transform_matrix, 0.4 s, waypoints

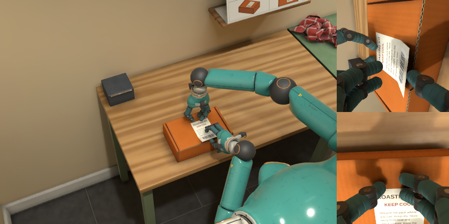R 597 -29 94, 1 1 -100, -12 -99 -2, 16, tips 0 -18 147, 12 16 147, -12 16 147. L 481 -23 110, 81 -1 -58, -58 8 -81, 30, tips 0 26 146, 12 -21 147, -12 -21 147. Base. Camera -256 555 1364, 57 -30 -77, -49 -87 -2
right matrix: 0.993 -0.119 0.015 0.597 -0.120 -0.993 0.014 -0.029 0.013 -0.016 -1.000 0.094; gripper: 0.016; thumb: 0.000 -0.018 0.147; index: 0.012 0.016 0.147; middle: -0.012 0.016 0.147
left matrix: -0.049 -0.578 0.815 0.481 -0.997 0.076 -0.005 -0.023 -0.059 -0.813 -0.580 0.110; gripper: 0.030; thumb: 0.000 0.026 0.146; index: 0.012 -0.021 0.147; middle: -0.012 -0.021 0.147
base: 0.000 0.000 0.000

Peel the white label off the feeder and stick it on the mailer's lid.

right matrix: 0.993 -0.121 0.003 0.595 -0.121 -0.993 0.008 -0.033 0.002 -0.008 -1.000 0.082; gripper: 0.026; thumb: 0.000 -0.017 0.147; index: 0.012 0.027 0.151; middle: -0.012 0.023 0.149
left matrix: -0.051 -0.599 0.799 0.497 -0.997 0.080 -0.004 -0.025 -0.061 -0.797 -0.601 0.111; gripper: 0.017; thumb: 0.000 0.017 0.144; index: 0.012 -0.020 0.147
